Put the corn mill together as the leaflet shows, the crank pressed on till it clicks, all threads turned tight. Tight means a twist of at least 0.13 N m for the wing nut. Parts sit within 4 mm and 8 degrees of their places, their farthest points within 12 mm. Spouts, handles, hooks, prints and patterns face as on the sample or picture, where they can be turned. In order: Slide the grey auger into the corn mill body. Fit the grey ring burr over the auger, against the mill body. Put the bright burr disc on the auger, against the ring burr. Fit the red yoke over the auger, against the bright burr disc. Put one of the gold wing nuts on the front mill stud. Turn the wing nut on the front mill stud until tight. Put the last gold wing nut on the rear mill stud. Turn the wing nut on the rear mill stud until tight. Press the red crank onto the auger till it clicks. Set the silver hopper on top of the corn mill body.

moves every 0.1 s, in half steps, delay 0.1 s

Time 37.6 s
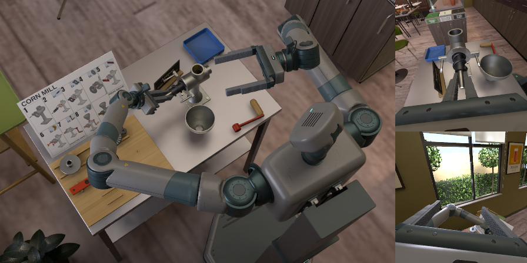C566 R525811436403509478481527595128e601861513 L486940491564562544557500418016e437865383

L516496506502502499500
L520496508500502500500
L521494510499502503500
L525494512
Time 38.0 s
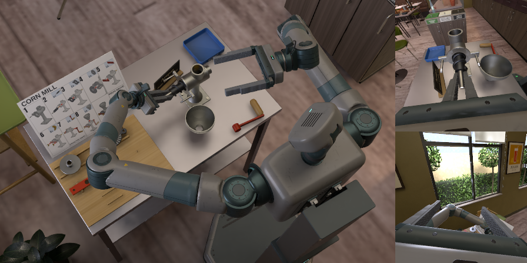C566 R525811436403509478481527594128e601861513 L486940491565562544557500418016e437865383

L529494514
L534494518
L507496500500500500500
hold
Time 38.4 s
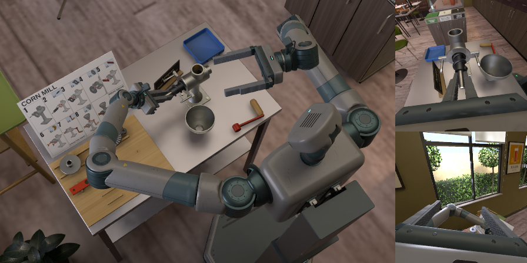C566 R524811436403509478481527594128e601861513 L486940491564563544557500418016e437864383

hold
hold
hold
L509496503500502500500
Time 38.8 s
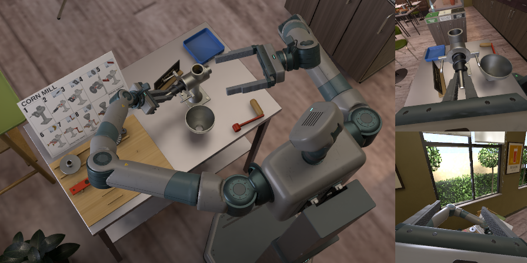C566 R526811437403509478481527595128e601861513 L486940491564563544557500418016e437864383

L511496502
L507496500
L505496497
L502496496
